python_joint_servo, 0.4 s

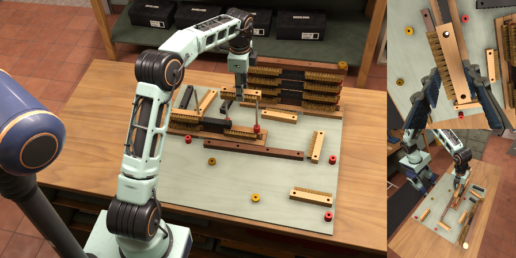R joints 2 41 -19 70 13 71 -112, 609 -143 1090, -1 -1 -100, 100 0 -1, 39. Torso joints 429. Base. Camera -403 -382 2131, 60 26 -76, 27 -96 -11
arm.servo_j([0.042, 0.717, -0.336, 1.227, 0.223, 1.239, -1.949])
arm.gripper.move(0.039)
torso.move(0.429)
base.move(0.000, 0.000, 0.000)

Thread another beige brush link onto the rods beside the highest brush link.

arm.servo_j([0.049, 0.761, -0.317, 1.286, 0.230, 1.136, -1.956])
arm.gripper.move(0.030)
